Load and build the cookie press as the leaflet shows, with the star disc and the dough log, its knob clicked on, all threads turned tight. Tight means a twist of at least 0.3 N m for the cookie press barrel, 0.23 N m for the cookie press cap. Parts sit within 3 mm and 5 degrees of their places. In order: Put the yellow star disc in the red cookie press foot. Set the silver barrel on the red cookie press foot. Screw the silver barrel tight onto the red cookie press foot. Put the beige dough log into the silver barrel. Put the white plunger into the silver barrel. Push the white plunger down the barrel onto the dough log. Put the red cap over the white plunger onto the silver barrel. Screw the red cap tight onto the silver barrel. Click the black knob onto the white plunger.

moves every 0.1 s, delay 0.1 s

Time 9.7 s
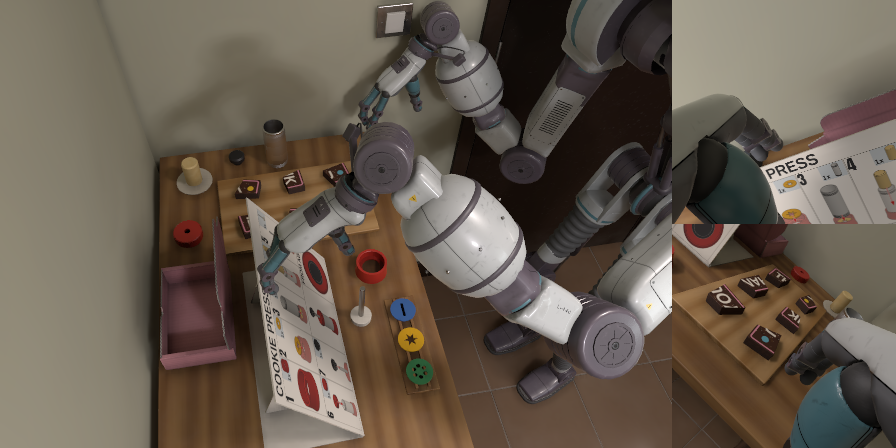C552 R533758537500600500410500456119t521486652i530630654m506630655e624787529 L487703389500600500590500543119t521514652i530370654m506370654e599711360

hold
L504505500t500497501i500503501m500504500
L510512501500501500500t500493501i500507501m500507500
L518524501500503500500t500490501i500510501m500510500
L526533502500505500500t500489500i500510500m500511500
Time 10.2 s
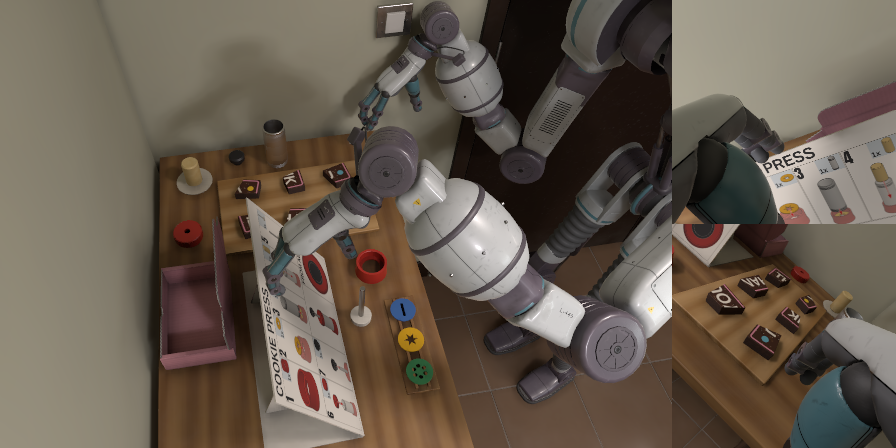C552 R533758537501600500410500456119t521486652i530630654m506630655e624787529 L489706389500600500591500542112t522508653i530376655m506375654e601713359

L532540502500505500500t500490500i500510500m500511500
L535541503500505500500t500490500i500510500m500511500
L535542503500505499500t500494500i500509500m500505500
L534542503501505499500t500494500i500503500m500505500e538527487
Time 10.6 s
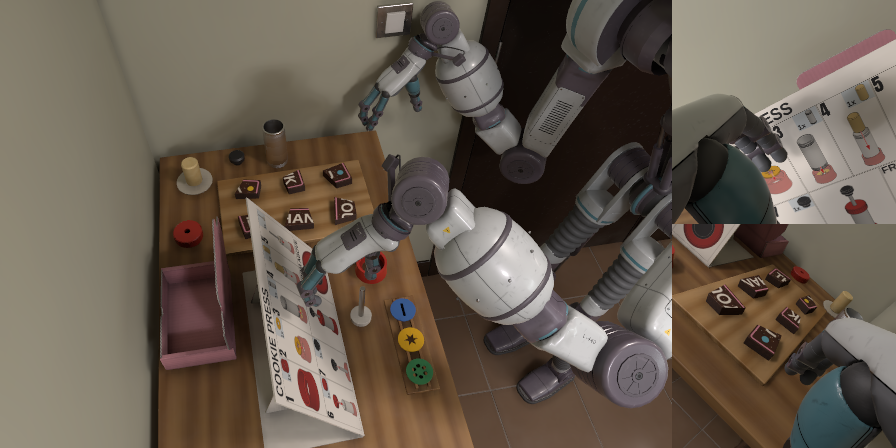C552 R533758537501600500410500456119t521486652i530630654m506630655e624787529 L502722390499600499593501536086t522495653i530390655m506389654e613726354

L534543503501505499500t500499500i500499500m500501500
L534542502500505499500t500487500i500506500m500505500
L534543503500505499500t500499500i500501500m500502500
L533543503501505499500t500495500i500502500m500502500
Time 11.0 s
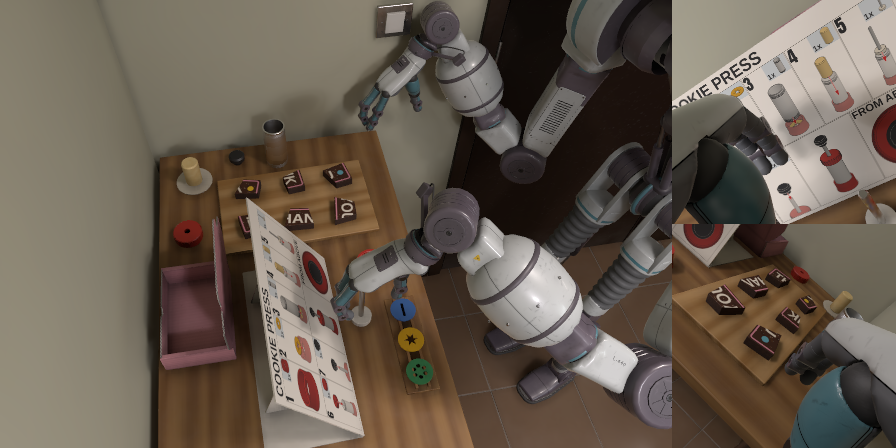C552 R533758537501600500410500456119t521486652i530630654m506630655e624787529 L516740392499600499596501529073t522487653i530394655m506393654e630737350

L532544503501505499500t500504500
L531545502500505499500
L528545502500505500500e540515493
L525546502500505500500e539513494
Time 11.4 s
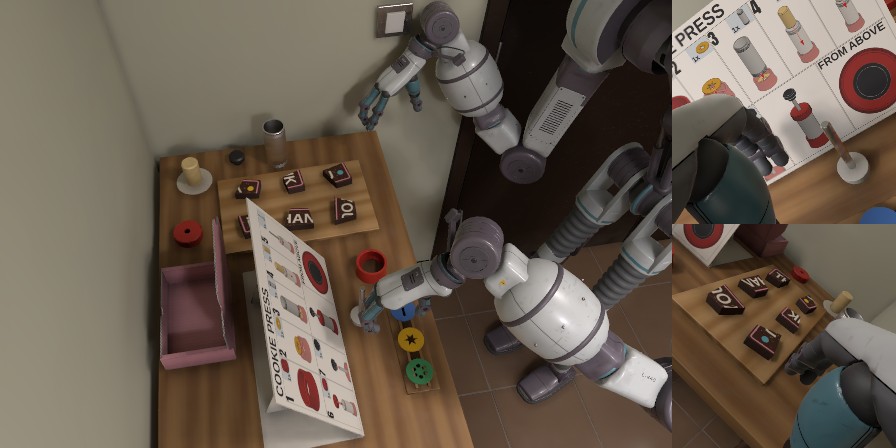C552 R533758537501600499410500456119t521486652i530630654m506630655e624787529 L529758393500600499598500522075t522490653i530394655m506393654e647746347

L518541502500504500500e530510497
L509533501
L502521500501501500500
L500510500
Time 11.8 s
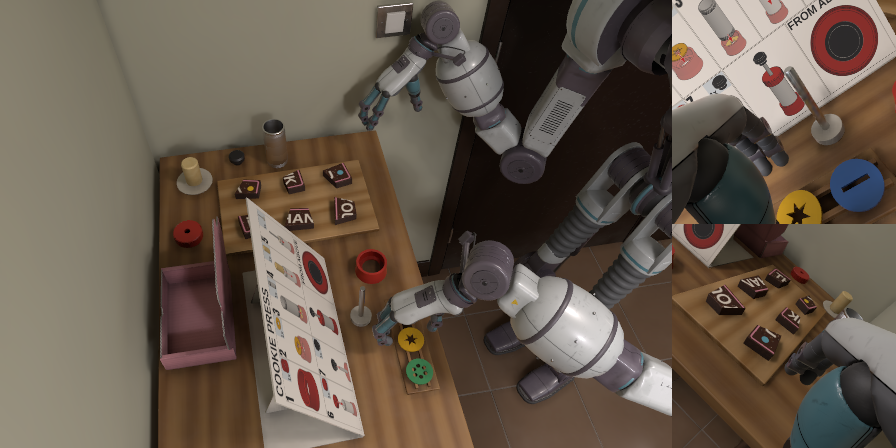C552 R533758537500600500410500456119t521486652i530630654m506630655e624787529 L536773394500600499598500518076t522490653i530394655m506393654e659750346

hold
hold
L503505498
L506510497t500499500m500502500
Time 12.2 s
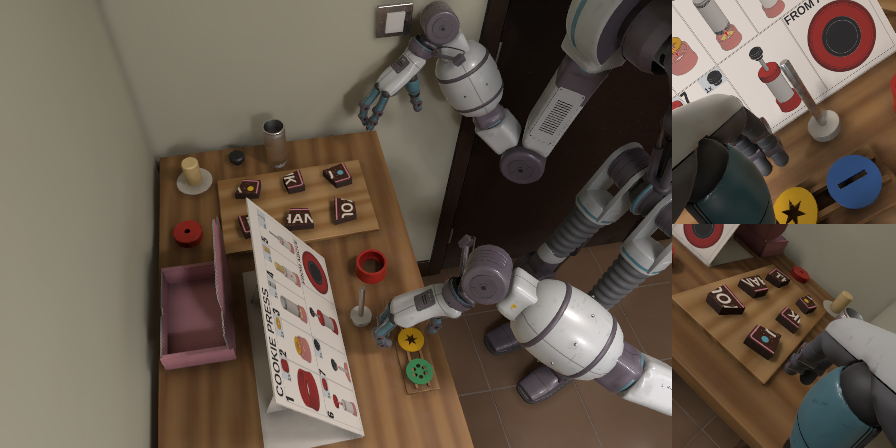C552 R533758537501600500410500456119t521486652i530630654m506630655e624787529 L535775394500600500599500517076t522490653i530394655m506393654e661751346

L506515497t500495500i500504500m500505500
L503514499t500492500i500508500m500508500
L500509500t500489500i500510500m500510500
Lt500489500i500511500m500511500
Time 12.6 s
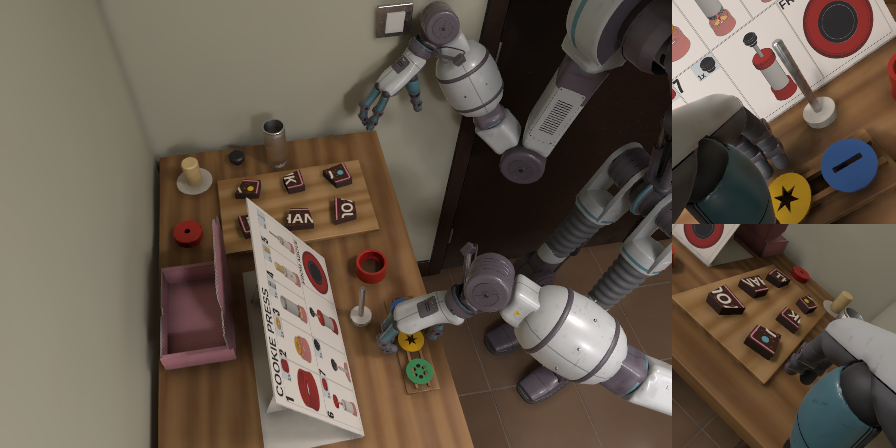C552 R533758537501600500410500456119t521486652i530630654m506630655e624787529 L537780393500600500598500517064t522485653i530400655m506400655e664752346

L500500500t500490500i500511500m500511500
Lt500498500i500506500m500501500
Lt500501499i500502499m500499499
Lt500496499i500503499m500500499
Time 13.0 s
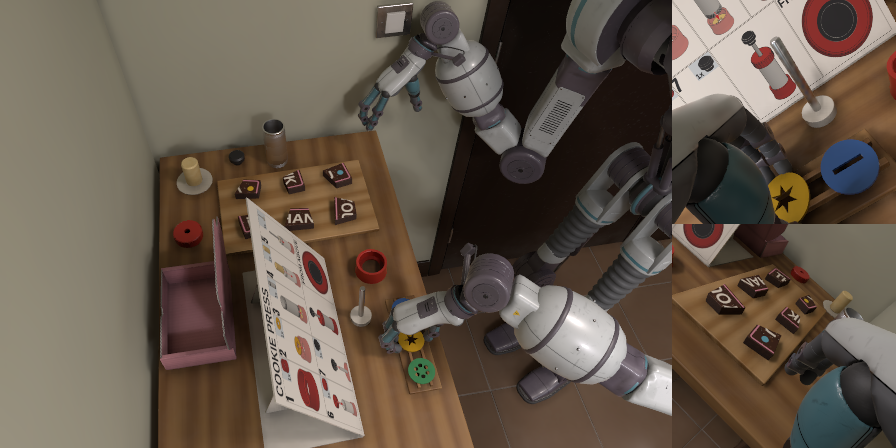C552 R533758537501600500410500456119t521486652i530630654m506630655e624787529 L537780393500600500598500517050t521479654i530408655m506408655e664752347

Lt501491499i500505499m500502500
Lm500502500
Lt501491499i500507499m500504500
Lt501491499i500508499m500504499
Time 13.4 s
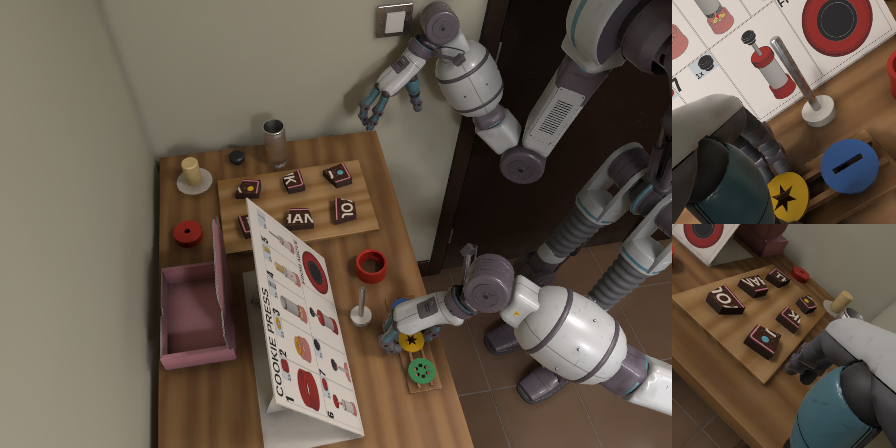C552 R533758537501600500410500456119t521486652i530630654m506630655e624787529 L537780393500600500598500517049t521477653i530408655m506408654e664752347

hold
hold
L500489500
L499477500
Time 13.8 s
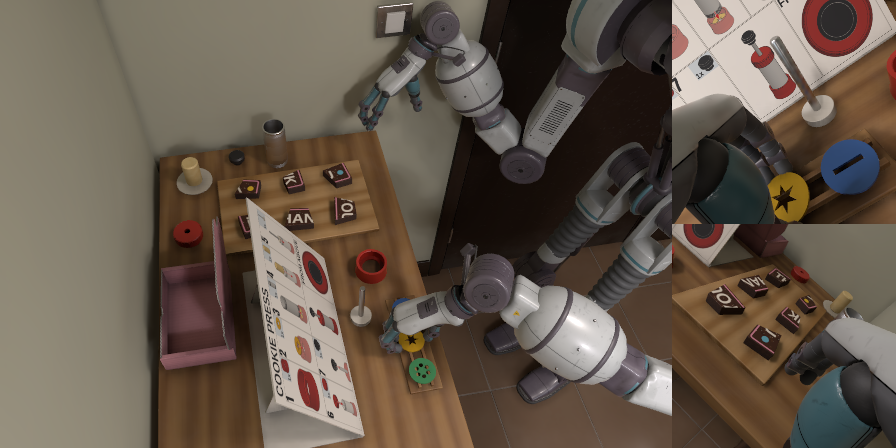C552 R533758537501600500410500456119t521486652i530630654m506630655e624787529 L537779393500600500599500517048t521477653i530408655m506409654e664752346

L499461501500498500500
L498453503500496499500
L496447510500495499500e469487500
L492449518499495500500e461488505
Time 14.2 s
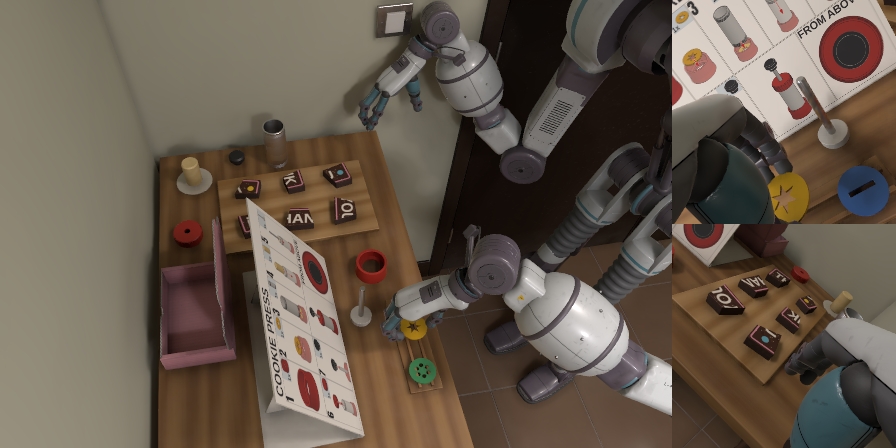C552 R533758537500600500410500456119t521486652i530630654m506630655e624787529 L537764393500600500598500521048t521477653i530408655m506409654e659750345

L487459531499495500500e454493515
L482471541500495499500
L479482548500495499500
L478491552500495500500
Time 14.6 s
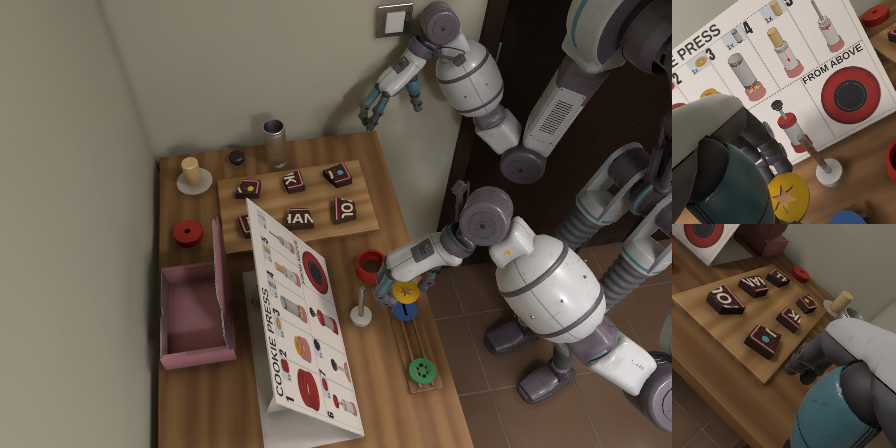C552 R533758537501600500410500456119t521486652i530630654m506630655e624787529 L531749407500600500596500528048t521477653i530408655m506409654e642747351

L478499553499495500500
L478504551499495500500e462502538
L480514548500495500500e471504536
L483525543500495500500e481509534
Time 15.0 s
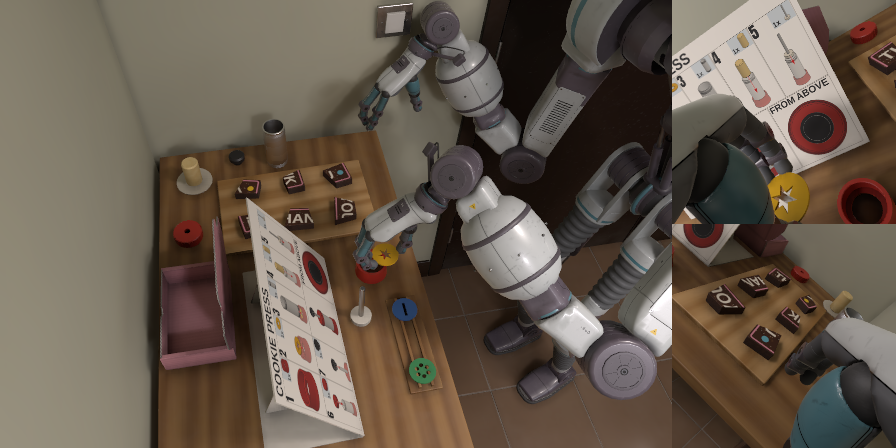C552 R533758537500600500410500456119t521486652i530630654m506630655e624787529 L521750430500600500593500536048t521477653i530408655m506409654e621748370

L488538531500495500500e496515526
L493545517500496501500e508517516
L498543506500497501500e514516507
L500533500500498501500
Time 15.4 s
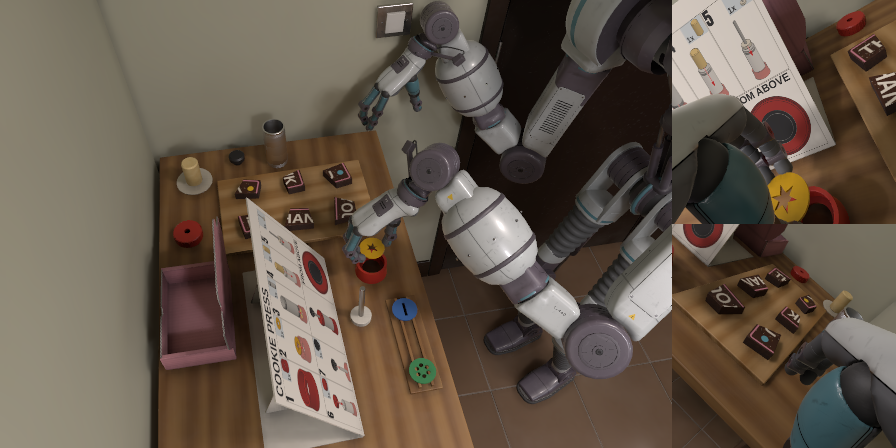C552 R533758538501600500410500456119t521486652i530630654m506630655e624787529 L517764439501600500591499541048t521477653i530408655m506409654e620753377

L501517499
hold
hold
hold
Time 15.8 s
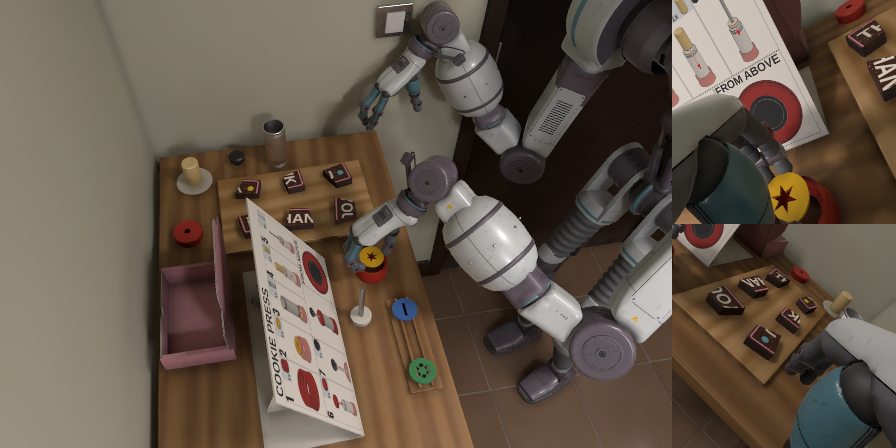C552 R533758537500600500410500456119t521486652i530630654m506630655e624787529 L517770439500600500591500542048t521477653i530408655m506409654e623756378

L501505500501500500500
L501509501502500500500
L501508501
hold
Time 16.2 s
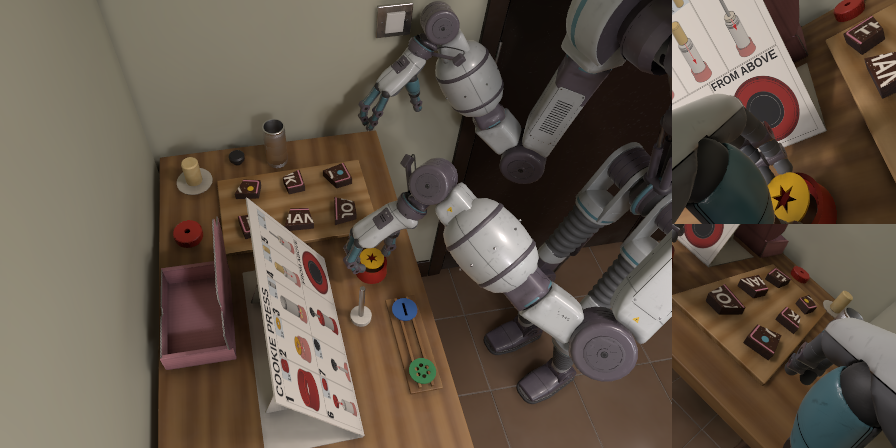C552 R533758537501600500410500456119t521486652i530630654m506630655e624787529 L518773439500600501591499542048t521477653i530408655m506409654e624757378

L500500500
hold
Lt502493499i499505499
Lt501498500i500502500m500501500
Lt500501500i500499500m500499500
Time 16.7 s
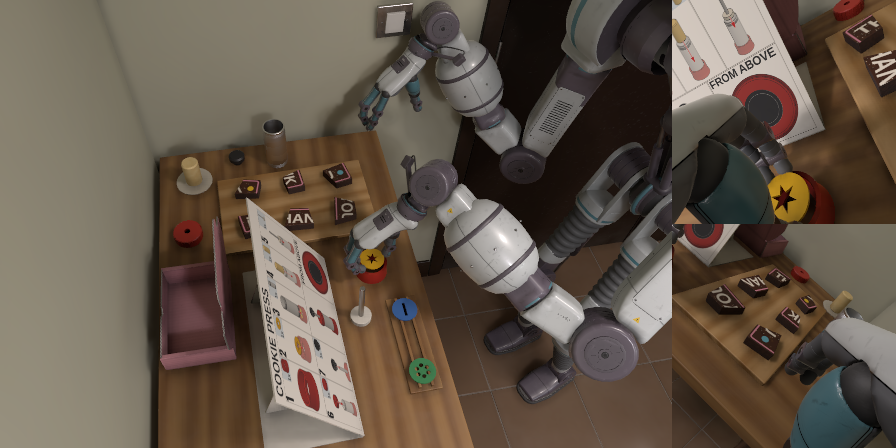C552 R533758537501600500410500456119t521486652i530630654m506630655e624787529 L518773439500600501591500542048t522477653i530408655m506409654e625757378

hold
Lt499500500i500499500m500499500
Lt499501500i500499500m500498500
L500498500t500503500i500497500m500497500
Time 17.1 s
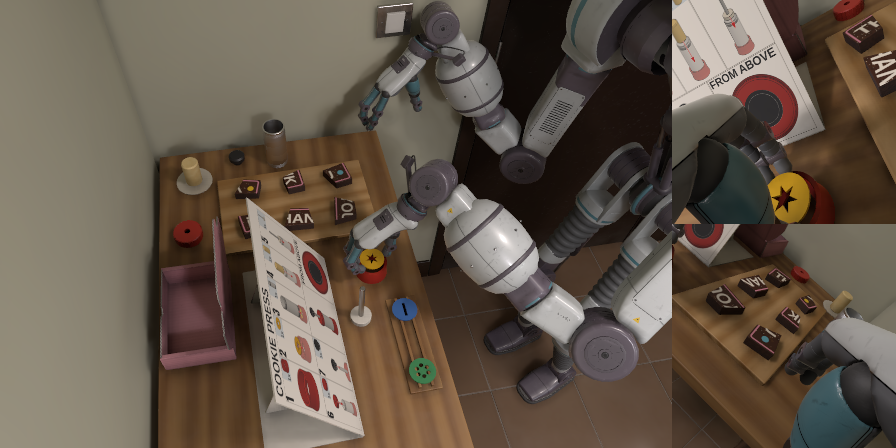C552 R533758537501600500410500456119t521486652i530630654m506630655e624787529 L518773439500600501591500542051t522479653i530407655m506408654e625757378

L500489500t500506500i500493500m500493500
L500479500t500506500i500493500m500493500
L500473500t500504500m500494500
L500474500e489490498
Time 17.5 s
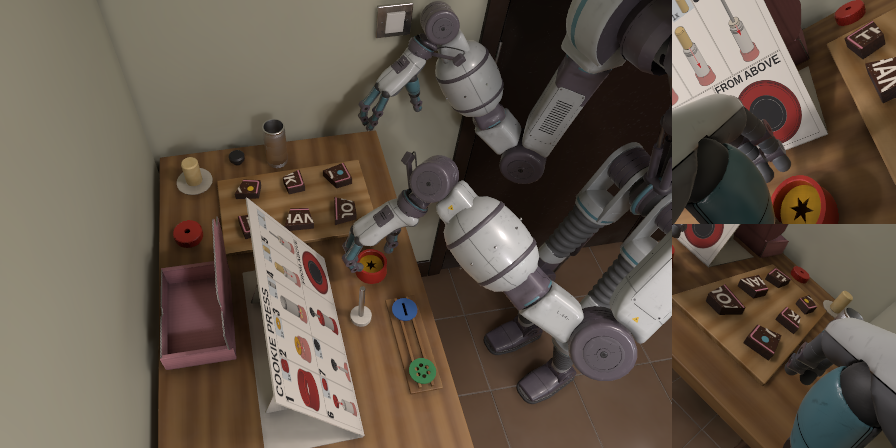C552 R533758537501600500410500456119t521486652i530630654m506630655e624787529 L518769439500600501591500542062t521484653i530401655m506402654e623756378

L500483500
hold
hold
hold
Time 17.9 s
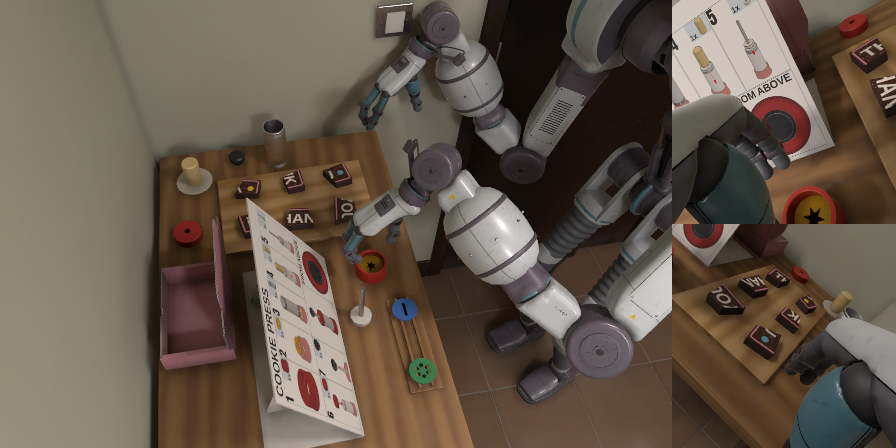C552 R533758537501600500410500456119t521486652i530630654m506630655e624787529 L518762439500600501591500542066t521485653i530399655m506399654e620754378

hold
B499502499
B497507496
B494512493
B491517490
